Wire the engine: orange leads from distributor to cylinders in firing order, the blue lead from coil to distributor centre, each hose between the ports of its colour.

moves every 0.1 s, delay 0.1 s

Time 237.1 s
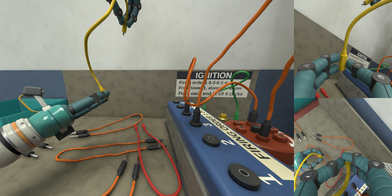C514 R484462334484591538567483572000t500495643i512505645m488514647e558434284 L467519320557472577567462437008t500512645i512488647m488486646e394543213 E496513

R543497503498506502500 L500473500
R552504504493517505500 L505462501
R556512504489528508500 L512454504501500503500e518508520
R555517504487534509500e538506494 L526462509505501514500e510496538
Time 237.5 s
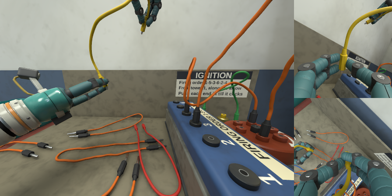C514 R501462335484592536576488564000t500496643i512505645m488514647e573435284 L468508321557472577567462437008t500512645i512488647m488486646e397545215 E496513

R551518504487537508500 L539475514510503526500e497478553
R546518503488537507500 L545489517514506532500
R544519503488538506500 L545498517517508533500
R543520504488538505500 L544504516520511531500
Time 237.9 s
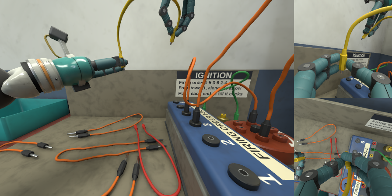C514 R523470337489596526598507517000t500496643i512505645m488514647e587438281 L483496326568482571571493430008t500512645i512488647m488486646e397537235 E496513

R542519504489538504500 L542505514522513528500
R541519503490538503500 L536506513521512523500
R541519503490539502500 L530505512519511517500
R541519503491539501500 L521504509514509511500
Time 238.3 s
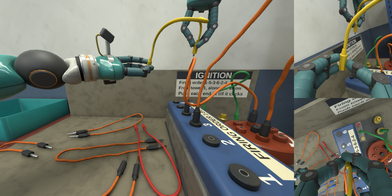C514 R542478338494599514591512459000t500496643i512505645m488514647e596442279 L501498332583494555552543426008t500512645i512488647m488486646e392511257 E496513

R540519503492538500500 L513502505509506507500
R536517503493534499500 L507502502504503504500
R530514503494529499500
R522510502496521499500
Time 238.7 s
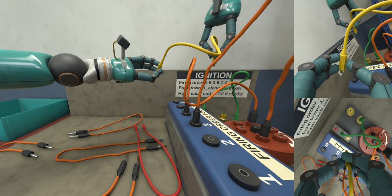C514 R561487339498600503551504414000t500496643i512505645m488514647e602446277 L507499335589497546539559430008t500512645i512488647m488486646e395498265 E496513

R513506501497513499500
R506503500499506499500
R501501500
hold
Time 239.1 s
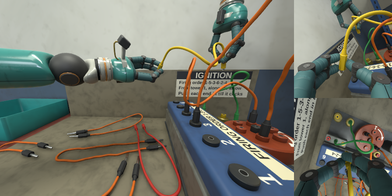C514 R566490339500600500535500406000t500496643i512505645m488514647e603446276 L507499335588497546539559429008t500512645i512488647m488486646e395498265 E496513

hold
hold
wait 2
R496503500498498503500
R491507500495495507500
